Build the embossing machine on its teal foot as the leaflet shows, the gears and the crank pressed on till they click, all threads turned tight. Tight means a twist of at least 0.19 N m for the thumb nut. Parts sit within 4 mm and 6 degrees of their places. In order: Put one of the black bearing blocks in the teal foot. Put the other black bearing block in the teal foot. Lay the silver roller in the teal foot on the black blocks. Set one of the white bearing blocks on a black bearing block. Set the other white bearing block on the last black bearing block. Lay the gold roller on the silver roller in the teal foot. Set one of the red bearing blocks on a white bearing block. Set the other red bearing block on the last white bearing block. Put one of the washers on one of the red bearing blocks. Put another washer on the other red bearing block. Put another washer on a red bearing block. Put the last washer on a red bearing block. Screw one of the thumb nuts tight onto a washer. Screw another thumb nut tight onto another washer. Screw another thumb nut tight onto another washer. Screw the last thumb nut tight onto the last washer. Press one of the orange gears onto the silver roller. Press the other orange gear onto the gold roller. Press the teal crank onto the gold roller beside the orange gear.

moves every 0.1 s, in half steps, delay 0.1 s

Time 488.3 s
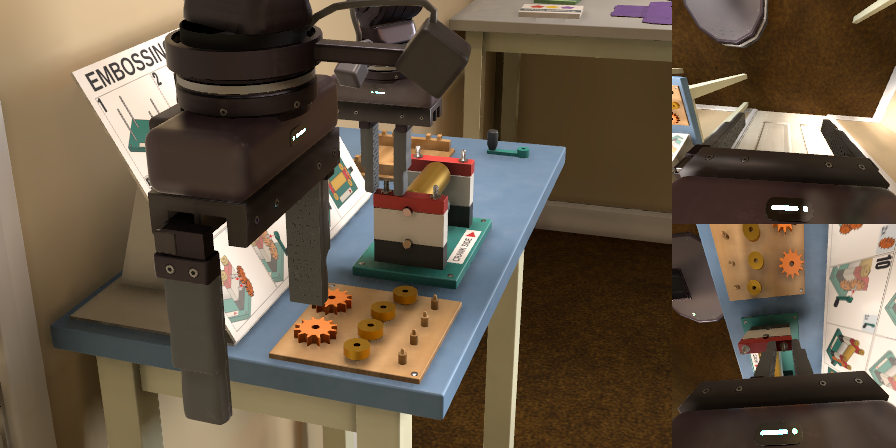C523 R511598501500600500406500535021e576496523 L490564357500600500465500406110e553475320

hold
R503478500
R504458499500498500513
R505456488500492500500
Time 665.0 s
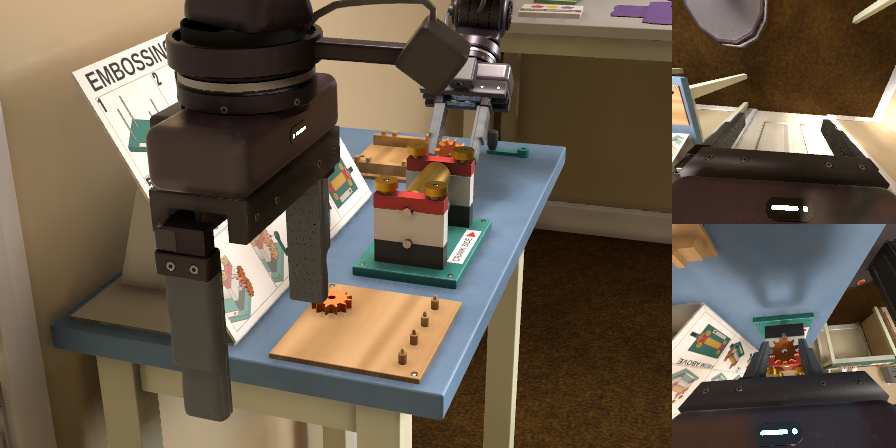C523 R534604541476570433594500466040e610522548 L490564357500600500465500406110e553475320

hold
hold
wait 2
R500498497
R500498494
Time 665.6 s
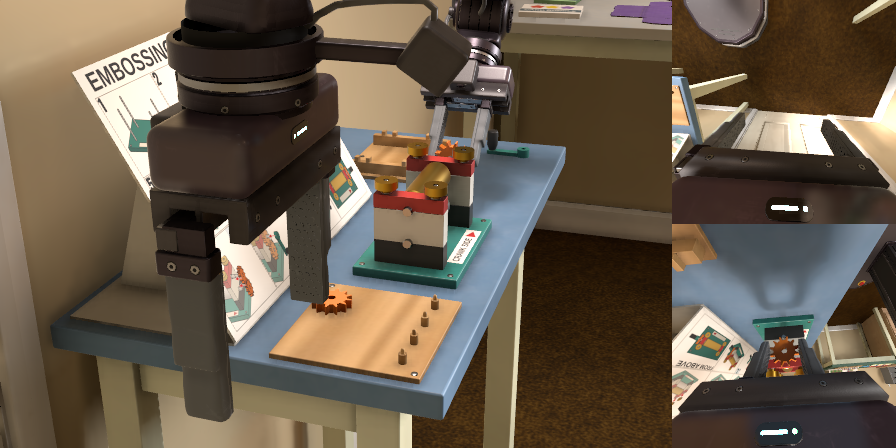C523 R534604541476571433594500466040e610522548 L490564357500600500465500406110e553475320

hold
hold
hold
R500514497
R499532496502502499500
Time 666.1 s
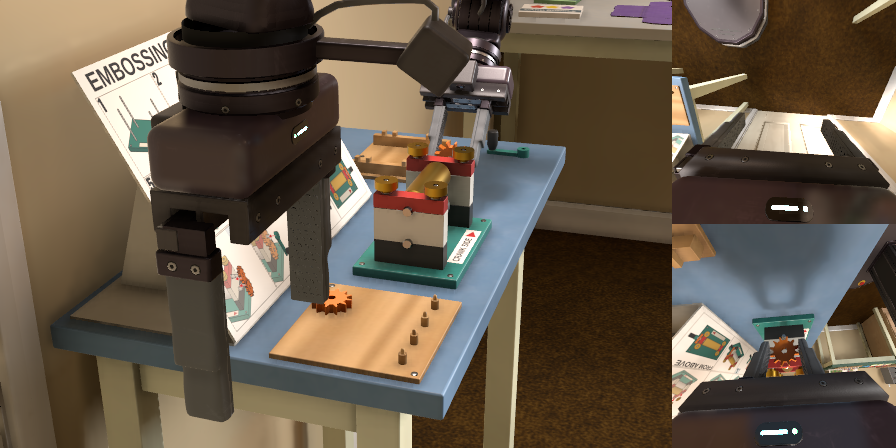C523 R534604541476571433594500466040e610522548 L490564357500600500465500406110e553475320

R498540489
R496540480
R493524474e495508497
R492506473501500502500
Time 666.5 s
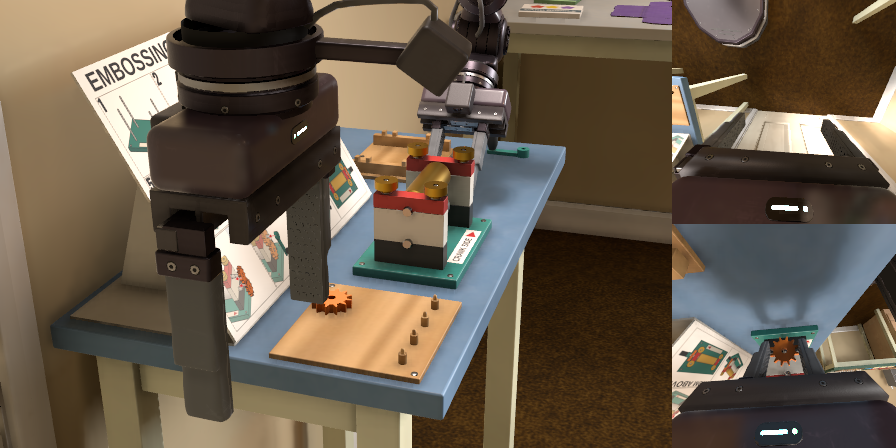C523 R533613538476571434594499465040e608526547 L490564357500600500465500406110e553475320

R494498478
R499498487
R501498492
R499498493
